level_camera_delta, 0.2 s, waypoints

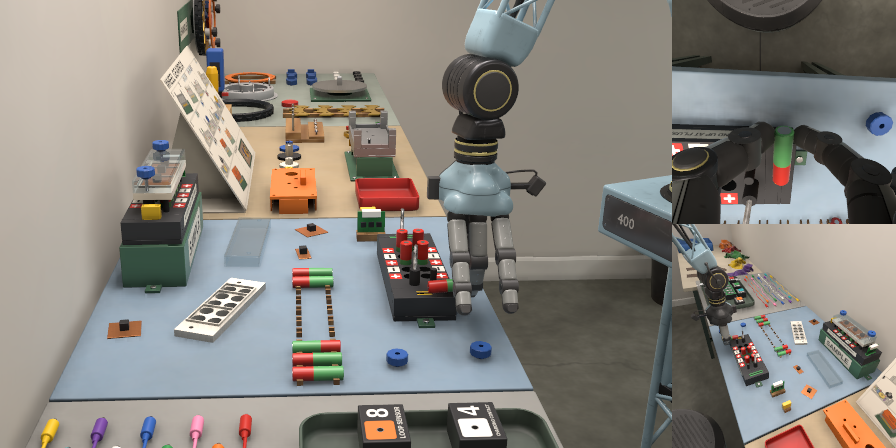R 194 497 1111, 0 100 -5, 6 -5 -100, 15, tips 0 -20 176, 30 120 160, 0 18 178, -30 117 164. Camera 558, 0 35 94, 100 0 0

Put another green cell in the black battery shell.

R499485500500500500485t500502499i500496504m500498499r500503497
